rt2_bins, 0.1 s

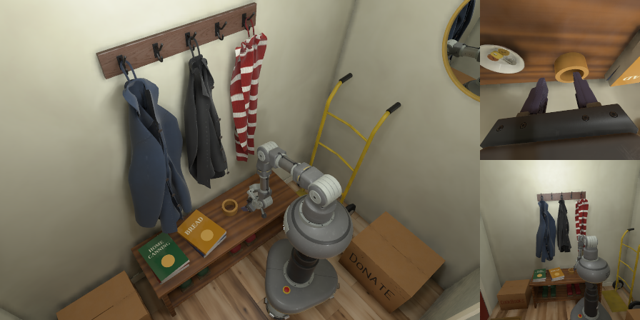R 382 -243 121, 49 -30 -82, 51 86 -1, 47. Camera 305 847 1839, 7 -65 -76, -99 -14 2

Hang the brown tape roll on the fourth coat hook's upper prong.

0 129 128 128 128 128 128 127
